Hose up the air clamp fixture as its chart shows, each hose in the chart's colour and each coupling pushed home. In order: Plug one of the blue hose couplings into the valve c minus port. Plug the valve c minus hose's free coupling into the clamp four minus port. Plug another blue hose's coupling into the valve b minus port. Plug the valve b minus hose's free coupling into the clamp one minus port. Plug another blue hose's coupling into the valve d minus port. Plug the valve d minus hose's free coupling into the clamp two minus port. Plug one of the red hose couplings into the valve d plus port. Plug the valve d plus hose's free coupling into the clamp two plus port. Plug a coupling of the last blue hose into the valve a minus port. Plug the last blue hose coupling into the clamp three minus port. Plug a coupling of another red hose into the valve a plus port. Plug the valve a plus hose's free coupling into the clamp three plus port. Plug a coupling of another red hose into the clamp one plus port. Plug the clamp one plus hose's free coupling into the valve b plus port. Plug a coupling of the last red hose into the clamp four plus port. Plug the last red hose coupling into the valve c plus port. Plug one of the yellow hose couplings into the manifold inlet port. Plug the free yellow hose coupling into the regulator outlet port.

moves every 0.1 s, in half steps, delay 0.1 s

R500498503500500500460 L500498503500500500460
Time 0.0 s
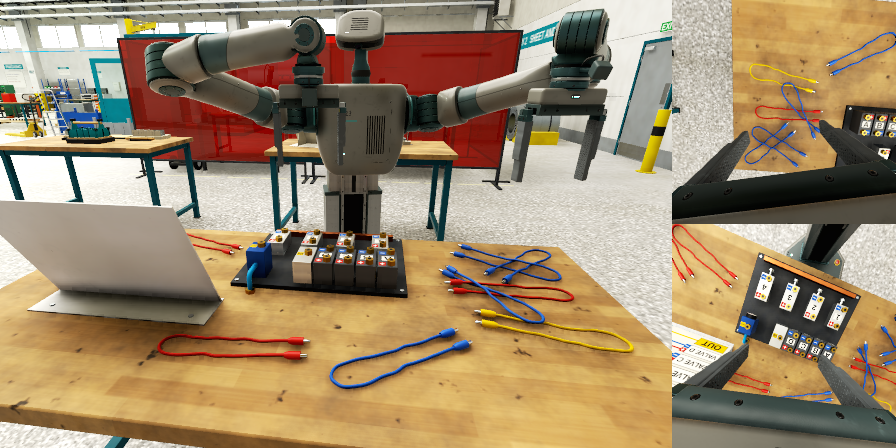C521 R486542459500600500599500511128e404489476 L611544432500600500401500489128e655490504

R487508498501500496460 L493508510504498501460
R470524493504500490460 L483524520510496504460
R444550485509500480460 L466550536521494507460
R418574477514500472460 L450572552531490512464
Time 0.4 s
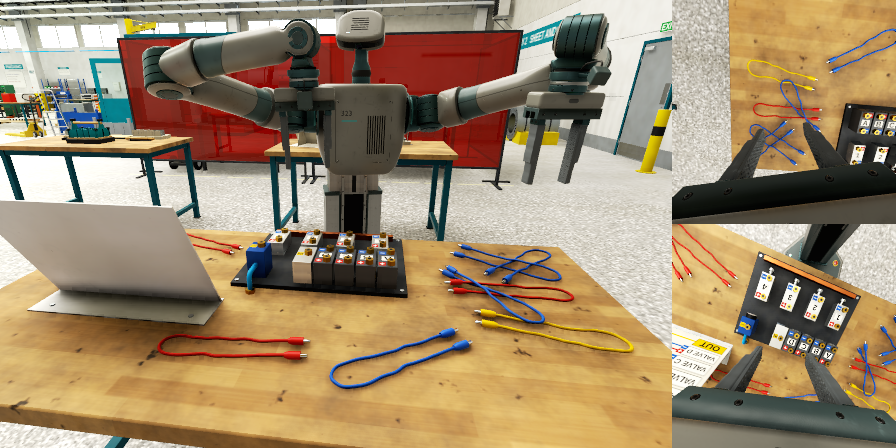C521 R483545458503600502599497511065e401491477 L609547434498600504401499488056e655491503

R398592471517500466484 L439592563539488514500
R387602468519500462500e388600591 L433602572545486515500
R387604468517500461500 L430608574548486515500
R390602468516502462500 L431610576549486516500e473576459
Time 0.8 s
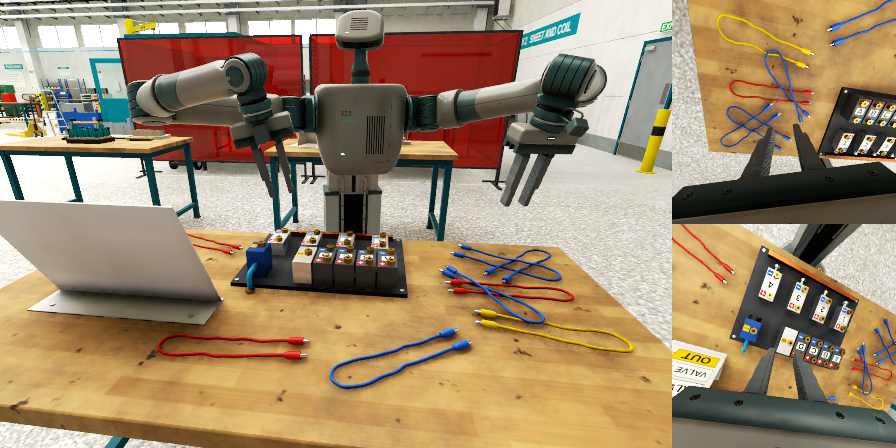C521 R466560453524596513596475510034e383508489 L599563444490596526402495480034e653499499

R404590474516502468500 L433610577551486515500e472578463
R422572478512500475500 L434612576549486513500
R451548487507500485500 L436608572549488513500
R475524494503500492500 L441604566549488513500
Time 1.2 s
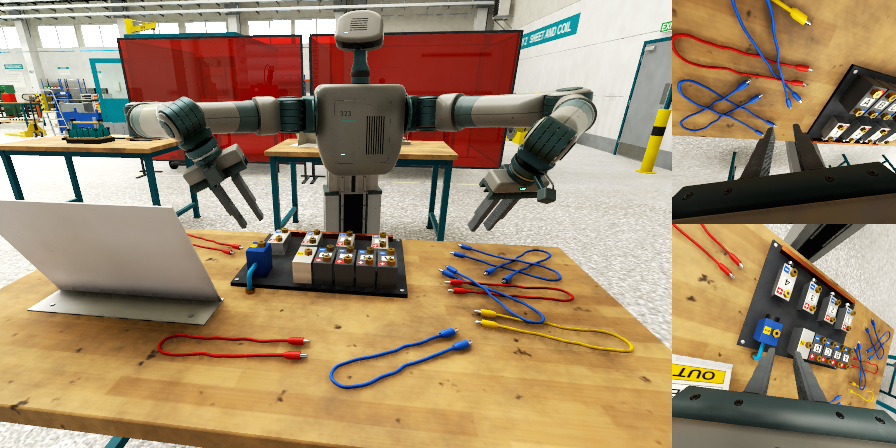C521 R450576448542588521590456506034e371520502 L587582457480583552405495470034e649512493

L451590553547490510500
L466574539541490507500
L480556525530492504500
L491544514518496504500e469542483
